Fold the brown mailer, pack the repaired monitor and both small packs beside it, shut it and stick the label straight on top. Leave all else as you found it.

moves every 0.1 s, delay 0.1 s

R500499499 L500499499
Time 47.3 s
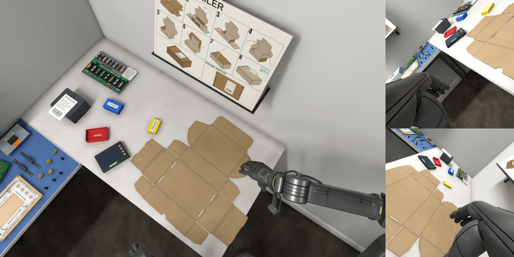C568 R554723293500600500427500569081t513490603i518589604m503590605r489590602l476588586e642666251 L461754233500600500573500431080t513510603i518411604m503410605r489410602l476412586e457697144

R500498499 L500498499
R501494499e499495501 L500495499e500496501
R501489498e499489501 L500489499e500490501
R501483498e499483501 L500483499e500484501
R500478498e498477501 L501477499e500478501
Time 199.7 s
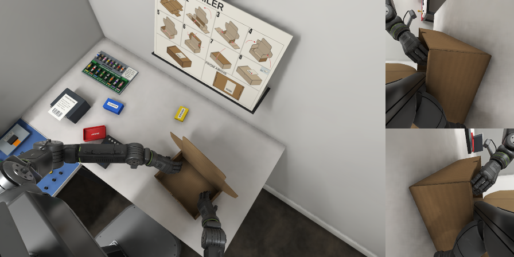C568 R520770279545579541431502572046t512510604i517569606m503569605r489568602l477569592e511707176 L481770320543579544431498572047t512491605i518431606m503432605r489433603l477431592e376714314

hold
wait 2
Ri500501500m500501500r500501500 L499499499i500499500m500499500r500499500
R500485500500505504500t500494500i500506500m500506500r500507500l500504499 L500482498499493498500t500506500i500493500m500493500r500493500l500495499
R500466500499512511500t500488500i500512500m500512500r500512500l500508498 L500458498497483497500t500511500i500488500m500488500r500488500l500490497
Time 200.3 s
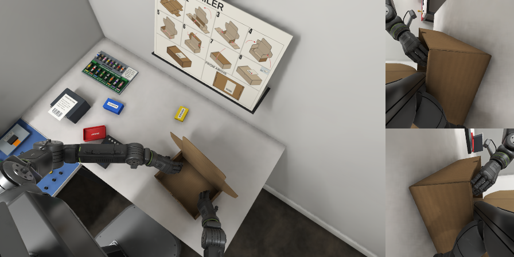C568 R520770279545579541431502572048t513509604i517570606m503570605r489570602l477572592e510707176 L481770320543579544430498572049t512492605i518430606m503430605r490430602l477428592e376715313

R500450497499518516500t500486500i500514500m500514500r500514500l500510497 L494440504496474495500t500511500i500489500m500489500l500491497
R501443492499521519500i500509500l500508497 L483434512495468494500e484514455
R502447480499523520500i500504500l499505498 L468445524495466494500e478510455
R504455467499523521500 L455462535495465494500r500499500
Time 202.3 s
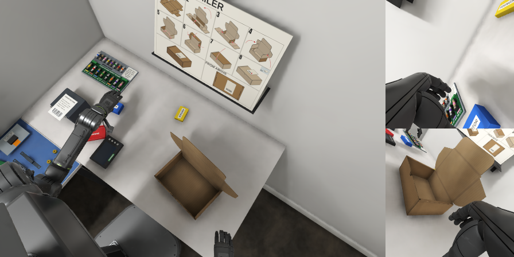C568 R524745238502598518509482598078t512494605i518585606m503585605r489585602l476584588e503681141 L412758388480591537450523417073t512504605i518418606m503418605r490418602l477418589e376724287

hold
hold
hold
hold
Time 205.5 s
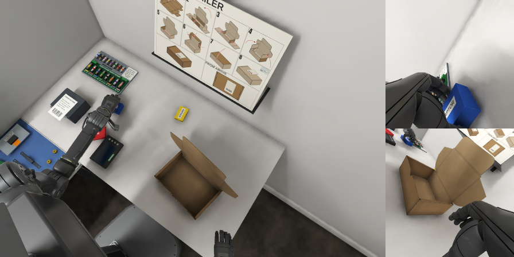C568 R524745238502598518509482598078t512494605i518585606m503585605r489585602l476584588e503681141 L409771391478591534458522412048t513492604i518433605m504432605r490436603l477436591e377724289

L499464499
L499470499
L499482499
hold
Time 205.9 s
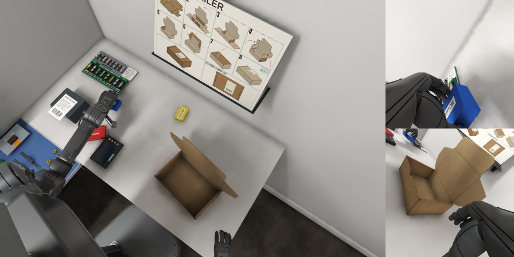C568 R524745238502598518509482598078t512494605i518585606m503585605r489585602l476584588e503681141 L409762391478591534458522412048t513492604i518433605m504432605r490436603l477436591e375723289

L499497500
hold
hold
L512485486500509500500t499483498i499506500m500506499r500503499
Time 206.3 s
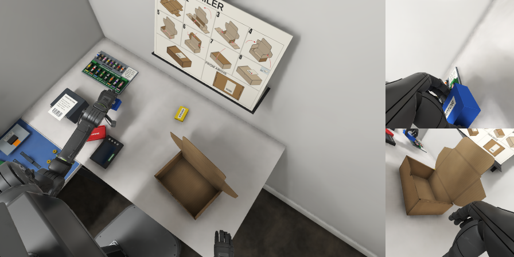C568 R524745238502598518509482598078t512494605i518585606m503585605r489585602l476584588e503681141 L409762391478592534458522412048t513492604i518433605m504432605r490436603l477436591e374723289

L526472470500519500500
L540471454500527500500
L548479444500531499500
L554487439500532499500
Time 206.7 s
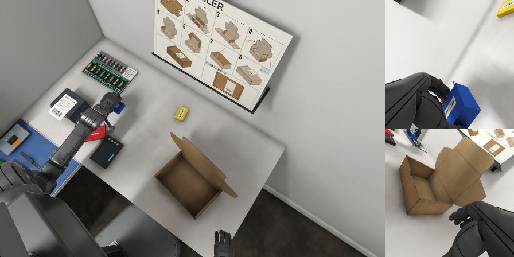C568 R524745238502598518509482598078t512494605i518585606m503585605r489585602l476584588e503681141 L419754379486591538438522425048t513492604i517432605m503432605r489436602l477436591e366721286

L556492437499532499500
L557493436499532500500
L557494436499532500500
L557494436499532499500
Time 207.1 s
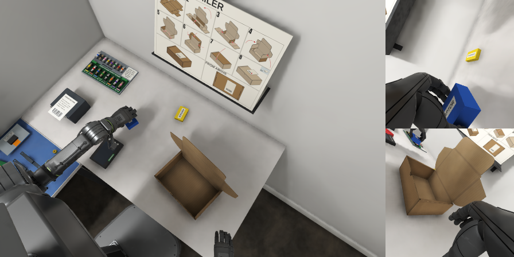C568 R524745238502598518509482598078t512494605i518585606m503585605r489585602l476584588e503681141 L438751359500591541416522450048t513492604i517432605m503432605r489436602l477436591e360718285

L556494436499532499500
L556493437499533499500
L556494437499533499500
L556494437499533499500
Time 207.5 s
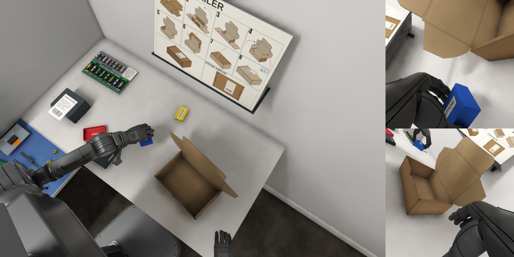C568 R524745238502598518509482598078t512494605i518585606m503585605r489585602l476584588e503681141 L457749339514591538404522483048t513492604i517432605m503432605r489436602l477436591e360717290

L556494437499532500500
L556493437499532500500
L557493438500532500500
L557493438500533499500t498483498r501503499
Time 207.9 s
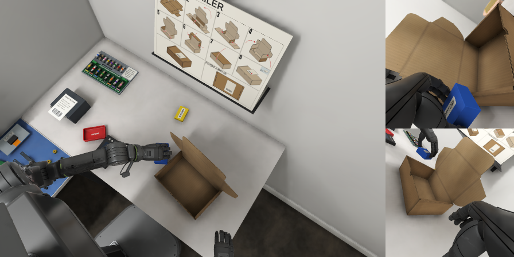C568 R524745238502598518509482598078t512494605i518585606m503585605r489585602l476584588e503681141 L475747318526592531404522517048t513492604i517432605m503432605r489436602l477436591e369719298

L557493438499533499500
L557493438499533499500e558503519
L556496440499532500500
L552508444500532499500
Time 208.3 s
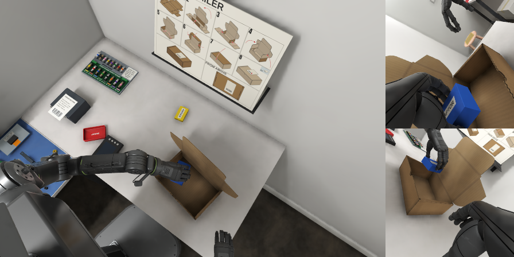C568 R524745238502598517509482598078t512494605i518585606m503585605r489585602l476584588e503681141 L494746298535592519416522549048t512492604i517432605m503431605r490435602l477436591e387720305

L545519451500531499500i500506500m500507499r501502500
L530519467500523499500
R498499500 L516511482
L506504493
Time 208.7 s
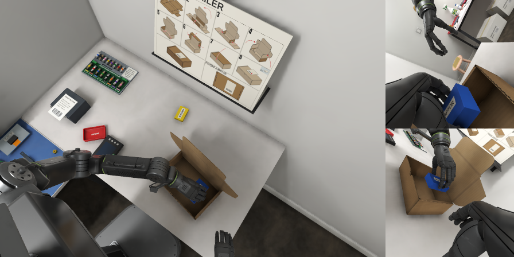C568 R524745238502598518509482598078t512494605i518585606m503585605r489585602l476584588e503681141 L506751285539592509432522570048t511492604i518432606m503431606r490435602l477436591e401719308

hold
hold
Lt501484498i500507499r500502499
L499505500
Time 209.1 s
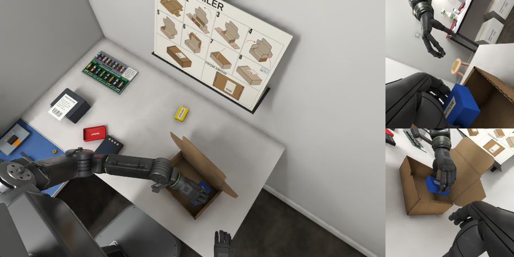C568 R524745238502598518509482598078t512494605i518585606m503585605r489585602l476584588e503681141 L507751284540591508433522571048t511492604i518432606m503431606r490435602l477436591e402719308

L500514499
L500524499
L500532499
L499537499
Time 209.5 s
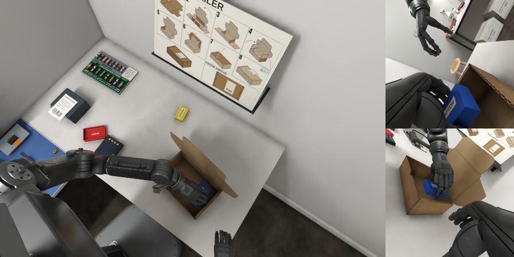C568 R524745238502598518509482598078t512494605i518585606m503585605r489585602l476584588e503681141 L507758284540591508433522571048t512492604i518432605m503431606r490435602l477436591e402719307

L498540499
L498536500
L498527500
L498516500
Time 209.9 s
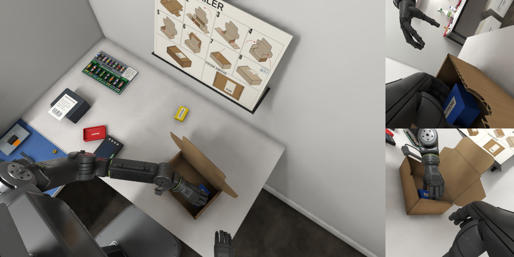C568 R524745238502598518509482598078t512494605i518585606m503585605r489585602l476584588e503681141 L507770284540591508433523571048t512492604i518432605m503431606r490435602l477436591e404720305

L499508500500500500500
L498503500t501492500i500503500m500504499r500501500
Lt499500500i500501500m500501500r500501500
L498499501t500501500i500499500m500499500r500499500l500499500
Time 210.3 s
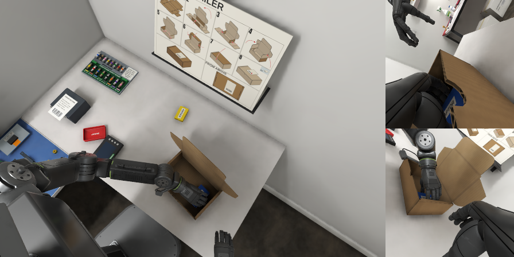C568 R524745238502598518509482598078t512494605i518585606m503585605r489585602l476584588e503681141 L507772284539592508433522571049t512493604i518432606m503431605r490435602l477436591e404720305

L497499502t500501500i500498500m500498500r500497500l500498500
L497492503t500501500i500497500m500497500r500496500l500497500
L495478504t500502500i500497500m500497500r500496500l500496500e493500502
L494459504499499501500t500505500i500494500m500494500r500492500l500492500
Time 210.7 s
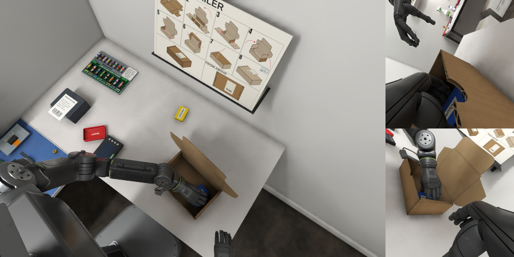C568 R524745238502598518509482598078t512494605i518585606m503585605r489585602l476584588e503681141 L506770285540591508433522571054t512495604i518429606m503428606r490432602l477433591e403720306

L492442505498498504500t500509500i500489500m500490500r500487500l500485497
L482437509497497506500t501513499i500486499m500486499r499483500l500483495
L466445517497497507500t501515497i500484497m500483498r499484499l500487494
L449463525496497508500t501516494i500483493m500484495r499482495l500487492
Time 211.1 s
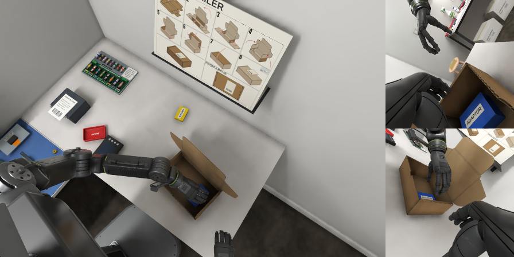C568 R524745238502598518509482598078t512494605i518585606m503585605r489585602l476584588e503681141 L501752287535594507430521569080t512508604i518414605m503414605r490414602l477415587e398718310

L437482530496497508500t499514494i500486493m500487495l499487491
L431495533496497509500t499509495m500491495r500490495l500491494
L428503534496497509500l499495496e438477520
L427506535496497509500r500497498e437472518
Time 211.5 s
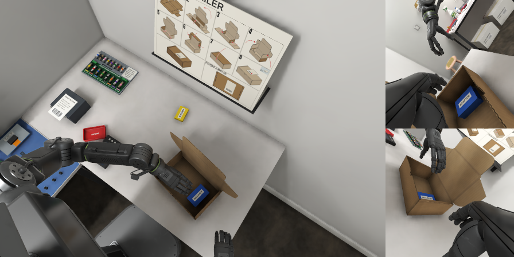C568 R524745238502598518509482598078t512494605i518585606m503585605r489585602l476584588e503681141 L481748298526597504426517565080t512521597i518400598m503400599r489400596l477403579e380712318

L427508534496497509500t501500499
L427508535496497509500t501500500
L427508535496496509500l500498498
L428507535496496509500
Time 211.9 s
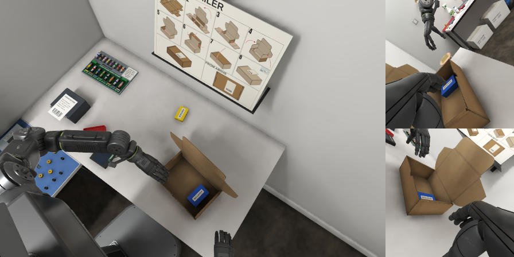C568 R524745238502598518509482598078t512494605i518585606m503585605r489585602l476584588e503681141 L457750309516599500423513562080t513521597i518400598m503399599r489399595l477404580e360701323

L428507535496496508500
L428507535496497508500
L428507535497497508500
L428508535497497509500
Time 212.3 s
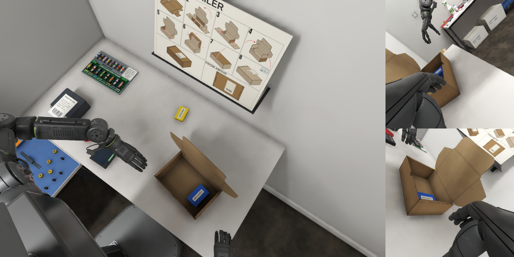C568 R523745238502598518509482598078t512494605i518585606m503585605r489585602l476584588e503681141 L434753320508600496419508559080t513521597i518400598m503399599r489399595l477404580e346682328

L428509535497496509500
L433516533497496509500
L440527530497496509500
L454530522497497507500
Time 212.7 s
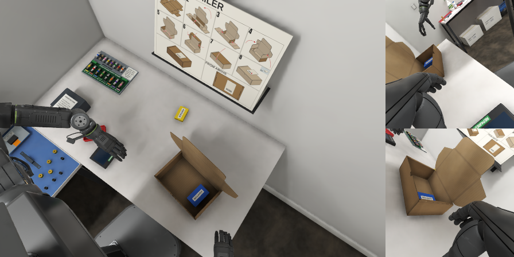C568 R523745238502598518509482598078t512494605i518585606m503585605r489585602l476584588e503681141 L412758331499600493416503555080t513521597i518400598m503399599r489399595l477404580e341668330

L472522513
L487511505
hold
hold
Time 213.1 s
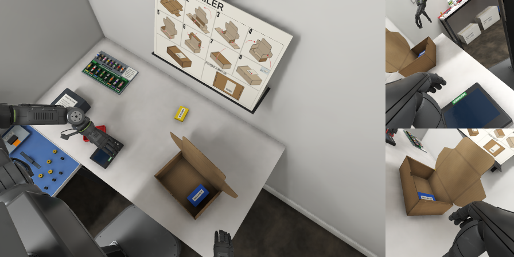C568 R523745238502598517509482598078t512494605i518585606m503585605r489585602l476584588e503681141 L405763335495599491416501554080t513521597i518400598m503399599r489399595l477404580e341671328

hold
L499511500
L500522499
L500530499
